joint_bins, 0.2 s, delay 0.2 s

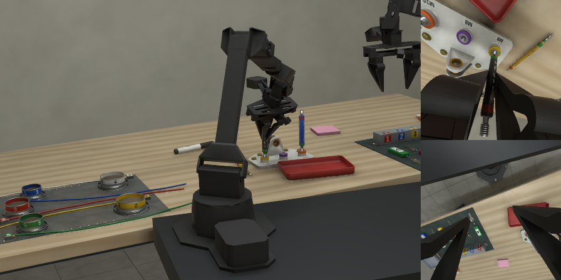R joints 62 29 49 1 104 60, 286 -41 255, -3 -1 -100, -3 100 -1, 66. L joints 36 30 84 -26 55 68, 529 222 90, 40 14 -90, -33 94 0, 10. Camera -1266 807 638, 93 -22 -28, -25 -97 -4

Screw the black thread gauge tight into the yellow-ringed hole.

128 128 128 128 128 128 255 117 121 139 165 107 35 24
